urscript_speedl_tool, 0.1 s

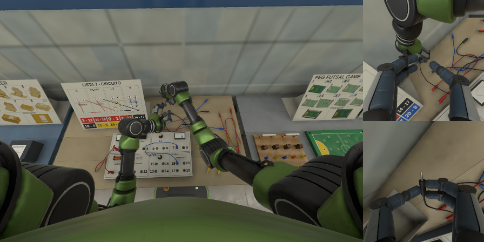R -86 741 548, -7 98 20, 79 18 -59, 6, tips 0 -13 129, 12 11 129, -12 10 129. L -81 613 392, 29 39 87, 68 56 -48, 23, tips 0 21 145, 12 -19 146, -12 -19 147. Base. Head 0 62. Camera 825, 0 88 47, 100 0 0

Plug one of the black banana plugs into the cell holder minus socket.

speedl(in_tool([-0.061, 0.043, -0.147, -0.17, -0.10, -0.06]), a=5) # right
rq_move(255) # right
set_thumb([0.000, 0.000, 0.000]) # right
set_index([0.000, 0.000, 0.000]) # right
set_middle([0.000, 0.000, 0.000]) # right
speedl(in_tool([0.000, 0.000, 0.000, 0.00, 0.00, 0.00]), a=5) # left
rq_move(209) # left
set_thumb([0.000, 0.000, 0.000]) # left
set_index([0.000, 0.000, 0.000]) # left
set_middle([0.000, 0.000, 0.000]) # left
set_base([0.000, 0.000, 0.00])
set_head([0.00, 0.00])
